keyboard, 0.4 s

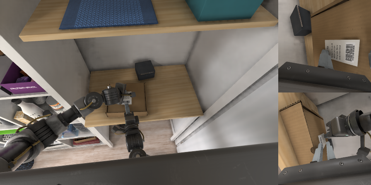R -68 675 325, -23 18 96, -1 -98 18, 13. L -89 683 433, 18 77 61, -23 64 -74, 0. Base. Head -6 57. Camera 768, 0 85 53, 100 0 0

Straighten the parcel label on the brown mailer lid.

R> r3 s5 L> r1
